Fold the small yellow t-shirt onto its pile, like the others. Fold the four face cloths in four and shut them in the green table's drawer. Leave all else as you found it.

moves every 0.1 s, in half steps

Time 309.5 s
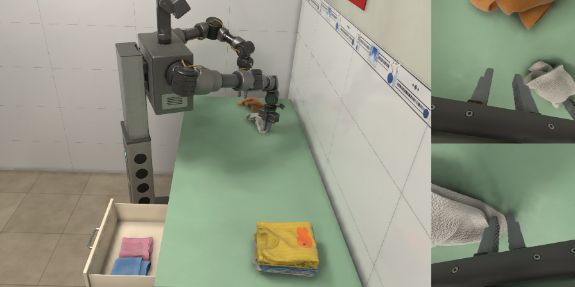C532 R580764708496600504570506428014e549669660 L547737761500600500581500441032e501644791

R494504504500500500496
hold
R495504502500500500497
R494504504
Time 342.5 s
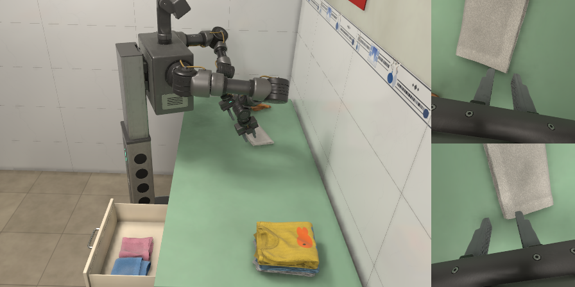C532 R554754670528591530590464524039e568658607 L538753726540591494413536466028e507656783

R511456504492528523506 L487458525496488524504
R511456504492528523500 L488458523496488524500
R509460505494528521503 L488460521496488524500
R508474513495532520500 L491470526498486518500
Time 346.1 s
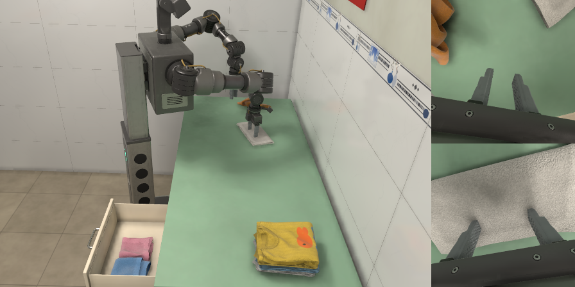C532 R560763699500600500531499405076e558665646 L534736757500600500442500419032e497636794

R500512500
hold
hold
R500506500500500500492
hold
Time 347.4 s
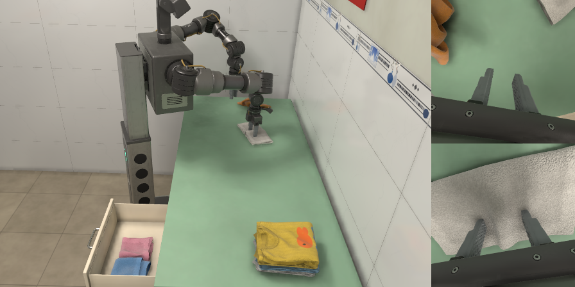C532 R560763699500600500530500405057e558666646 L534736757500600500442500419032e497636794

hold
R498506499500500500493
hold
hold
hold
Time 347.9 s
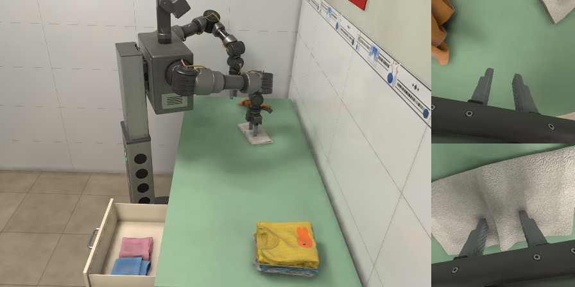C532 R560763699500600500530500405051e558666646 L534736757500600500442500419032e497636794

R499506497500500500492
hold
R501506498499500502497
hold
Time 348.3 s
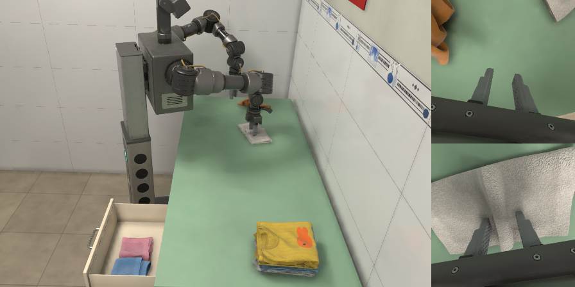C532 R560763699500600500530500405041e558666646 L534736757500600500442500419032e497636794

R500506500499500502493
R498506499500500500500
R498506499
hold
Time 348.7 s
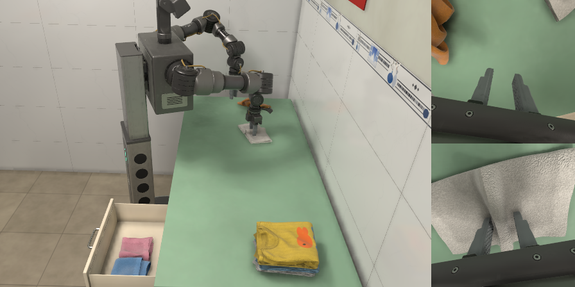C532 R560763699500600500530500405034e558666646 L534736757500600500442500419032e497636794

R498506499500500500492
hold
R501506498500500500497
hold
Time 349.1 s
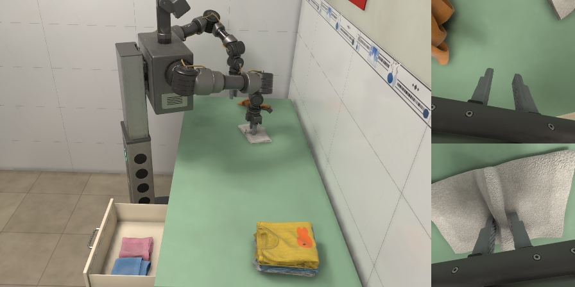C532 R560763699500600500530500405025e558666645 L534736757500600500442500419032e497636794

R501506498499500502493
hold
R499506497500500500497
hold
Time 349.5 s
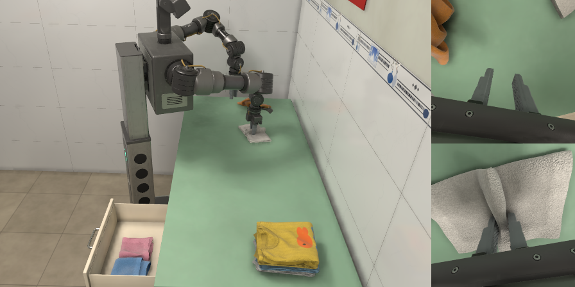C532 R560763699500600500530500405017e558666645 L534736757500600500442500419032e497636794

R499506497498500499492
hold
hold
hold
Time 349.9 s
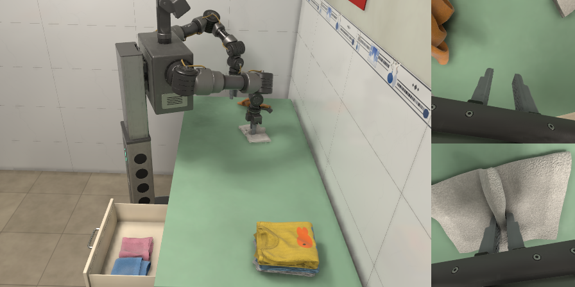C532 R560763699501600500530500405012e558666646 L534736757500600500442500419032e497636794

R501506498499500502494
hold
R499508497500500500495
R499508497500500500495
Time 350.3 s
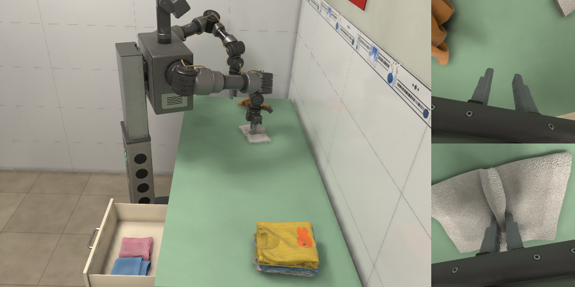C532 R560763699500600500530500405010e558666646 L534736757500600500442500419032e497636794

R499508497500500500495
hold
hold
hold
R499486497
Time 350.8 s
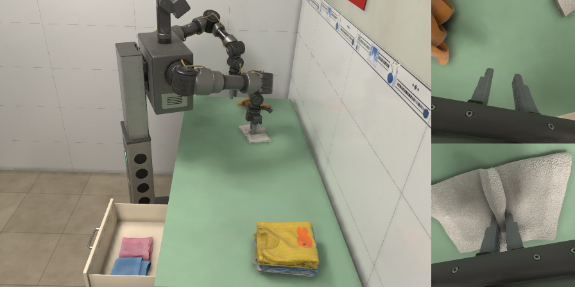C532 R560763699500600500530500405010e558666645 L534736757500600500442500419032e497636794

R499464497
R500448500e509458493
R498442499
R498440499
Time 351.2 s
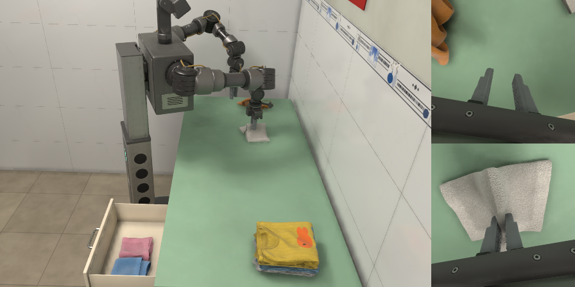C532 R560754699500600500530500405009e560660644 L534736757500600500442500419032e496636794

R498440499
R501442496500498500500e508448496
R503442491500496500500e505438493 Le501500498
R505444487500494500500e504438489
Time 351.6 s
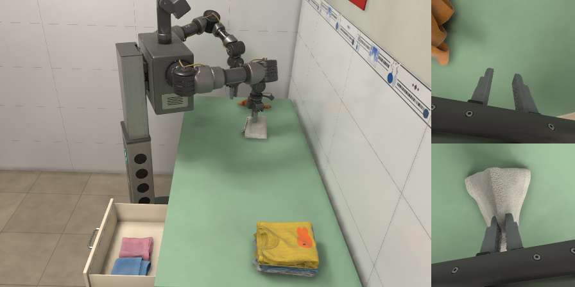C532 R560743698500600500532500405009e561650643 L534736757500600500442500419032e496636794

R505444487499494502500
R505442487499494502500e503450484
R504446489e500446489
R501464492500496500500e498456493
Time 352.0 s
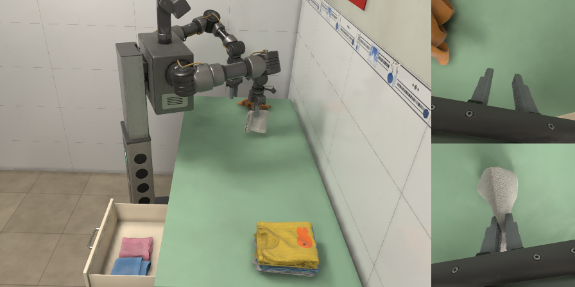C532 R561732696500600500535500406009e561640640 L534736757500600500442500419032e496635794

R499486496
hold
hold
hold
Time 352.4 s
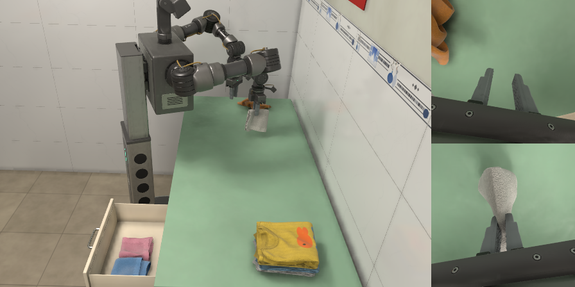C532 R561731695500600500535500406009e561637640 L534736757500600500442500419032e497635794

hold
hold
hold
B500500498
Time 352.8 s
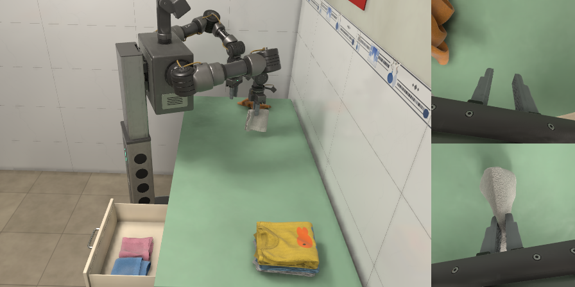C532 R561731695500600500535500406009e561637640 L534736757500600500442500419032e497635794

B500500492
B500500483
B500500474
R501500496 B500500465
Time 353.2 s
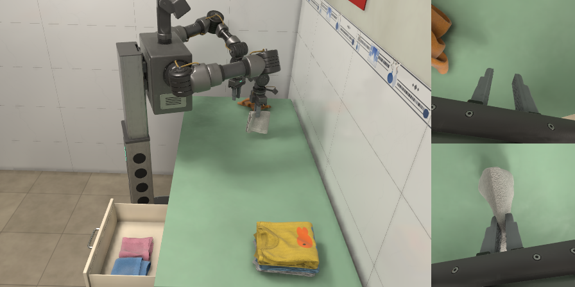C532 R562732689500600500531500405009e560637635 L539736752500600500438500422032e502635791

L503500497 B500500457
B500500450
R500498498500502500500 B500500443
L500498498 B500500438
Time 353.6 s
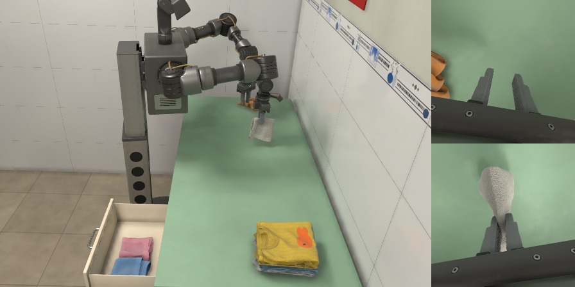C532 R565731669500600500516500401009e555637617 L551737735500600500426500432032e520635781

B500500432
B500500427
R498500498 B500500421
B500500418
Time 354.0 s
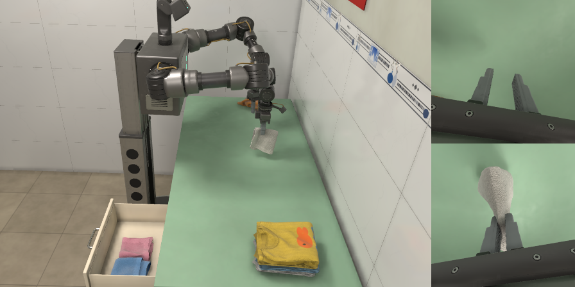C532 R564731641500600500495500400009e544637593 L565736709500600500414500449032e543635760

B500500416
L498500498 B500500413
B500500412
B500500413
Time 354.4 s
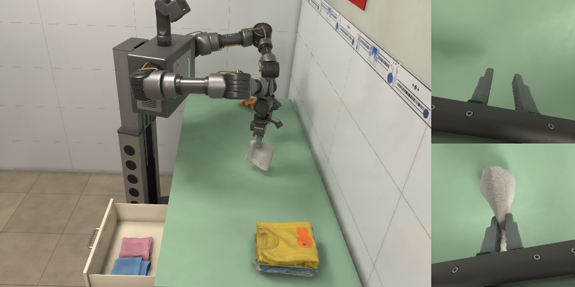C532 R555732610500600500470500405009e524637569 L572736675500600500404500472032e564635731

B500500412
B500500414
B500500418
B500500421
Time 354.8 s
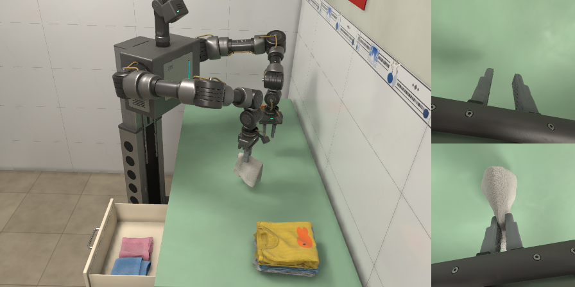C532 R539732582500600500448500415009e499637550 L572736641500600500400500496032e577635698

B500500425
B500500430
B500500436
B500500441
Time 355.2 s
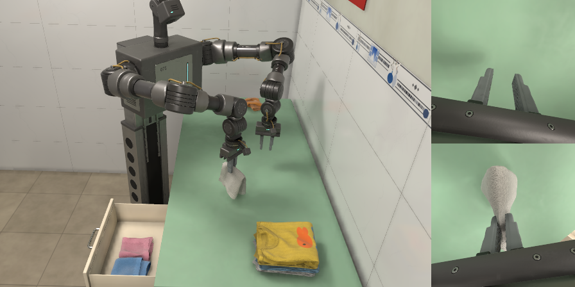C532 R522732564500600500432500426009e475637539 L565736615500600500401500516032e581635668

B500500448
R501498501 L500498503 B500500456
B500500465
L503500503 B500500473
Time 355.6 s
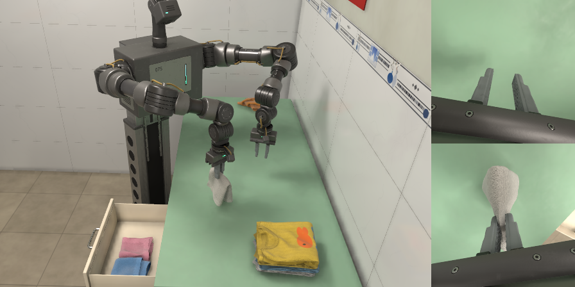C532 R510731554500600500424500435009e459637535 L559736600500600500404500528032e581635649

R503500503 B500500481
B500500489
L500500503
hold
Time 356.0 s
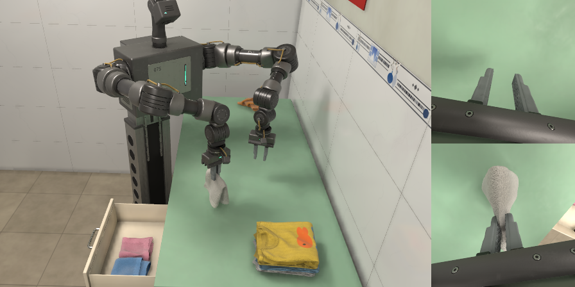C532 R507731552500600500422500437009e454637534 L557736597500600500405500530032e581635643

hold
hold
hold
hold
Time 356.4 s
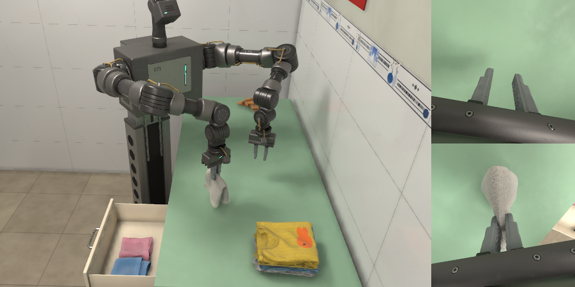C532 R507731552500600500422500437009e454637534 L557736597500600500405500530032e581635644

hold
R476500479498494499500
R451500455500486497500
R434502439498482496500
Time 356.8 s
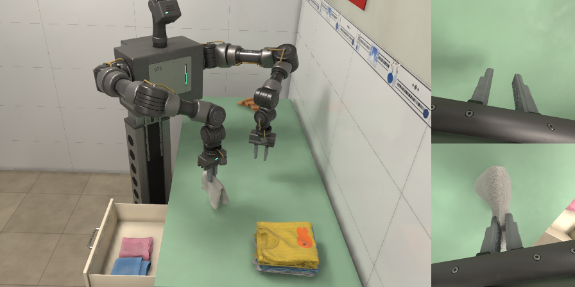C532 R502732547501600500426500433009e450637531 L558737597500600500405500530032e581635644

R431502439500482497500
R432502440498480496500
R435500440498480496500
R437502441498480496500
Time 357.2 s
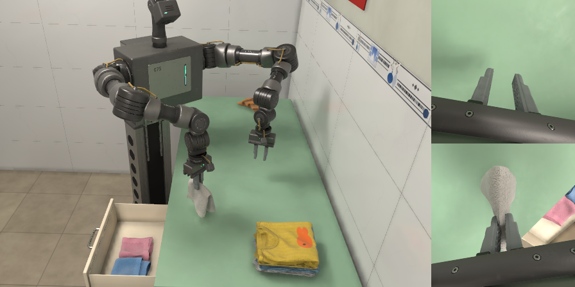C532 R490732537503600499434501425009e436636523 L557736597500600500405500530032e581635644

R434502439500480497500e425492470
R432502440500478497500e422490473
R431502439498478496500e420490476
R434502441498480496500
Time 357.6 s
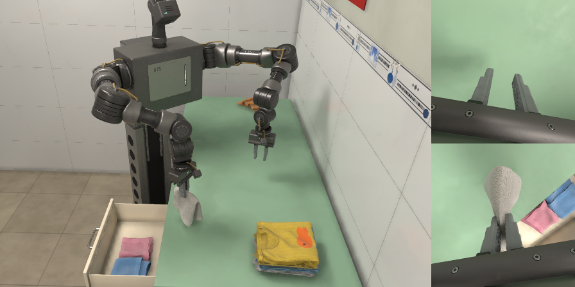C532 R476733524506600499446502416009e421634517 L557736597500600500405500530032e581636644

R434500439498480496500
R435500440498480496500
R434502439498478496500
R435502440498478496500
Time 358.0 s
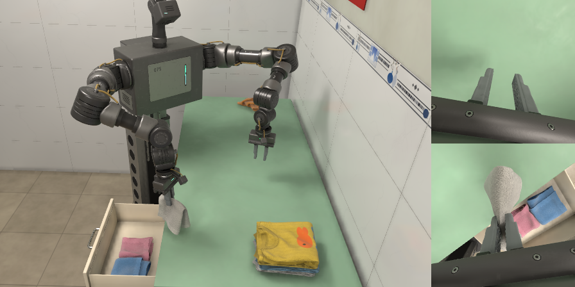C532 R465733514509600499456503410009e406634514 L557736597500600500405500530032e581636644

R435502440498480496500
R432502440498480496500
R434502441498480496500e426512498
R432502440498478496500e432514500
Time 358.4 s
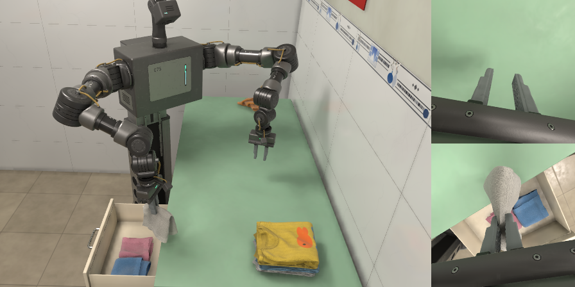C532 R451733501512599499469503405009e392635513 L557736597500600500405500530032e581636644

R434502439498480496500
R434502439498480496500
R437502441498480496500
R434500441497478498500e452516506
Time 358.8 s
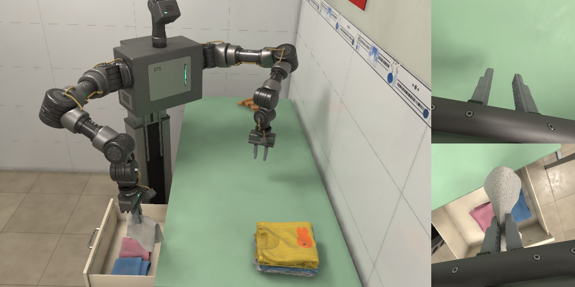C532 R439734490515599500482502402009e380637514 L557736597500600500405500530032e581635644

R436504443497478498500e455520506
R441524449497480498500
R452542458498482496500
R457556461497484498500e487544500
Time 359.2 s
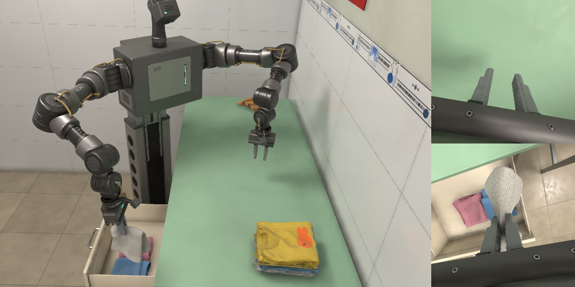C532 R428739480517599500494501400009e374642515 L557736597500600500405500530032e581635644

R461560465497486498500
R470568477496490499500
R483574489496494499500
R491576498493498499500
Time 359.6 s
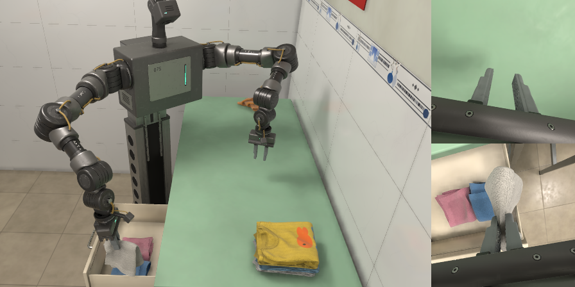C532 R423752476517599499500499400009e373650515 L557736597500600500405500530032e581635644

R496578499493500499500
R494578498493500499500
R493574499
R494548501
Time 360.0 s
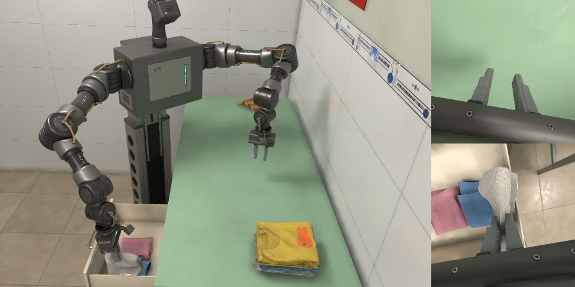C532 R422767476517598496500496400009e376659515 L557736597500600500405500530032e581635644

R497522500497500500500
hold
hold
hold
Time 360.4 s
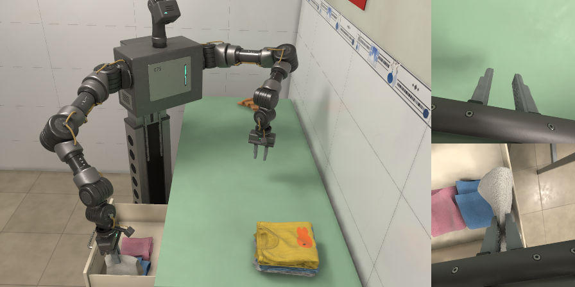C532 R422768476517598495499495400009e376661515 L557736597500600500405500530032e581635644

hold
hold
hold
hold
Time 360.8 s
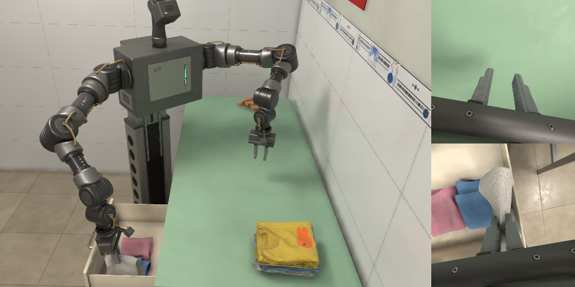C532 R422768476517598495499495400009e376661515 L557736597500600500405500530032e581636644

hold
hold
hold
hold
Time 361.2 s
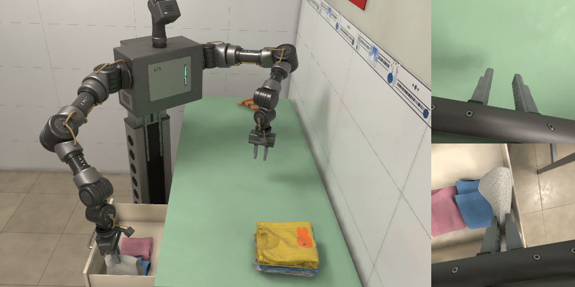C532 R422768476517598495499495400009e376661515 L557736597500600500405500530032e581636644

hold
hold
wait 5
R500506500487498500500
R501514498476498499500
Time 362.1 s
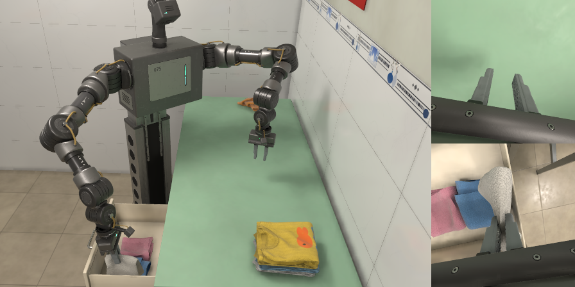C532 R422768476517598493499493400009e375661515 L557736597500600500405500530032e581635644

R500518497467498500500
R498518499467500500500
R501516506473500499500
R501516516477500500500
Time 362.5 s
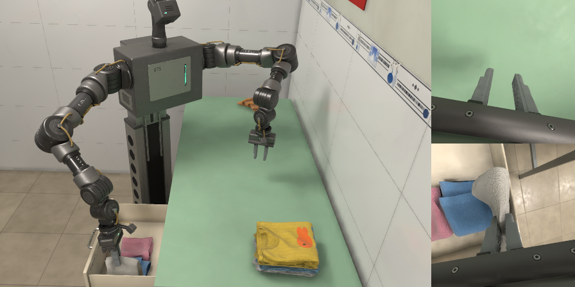C532 R422771476517596476500476403009e370663516 L557736597500600500405500530032e581636644

R501516521480500500500
R500516523480500500500
R499514524483500499500e480522510
R499512527486500499500e483522509
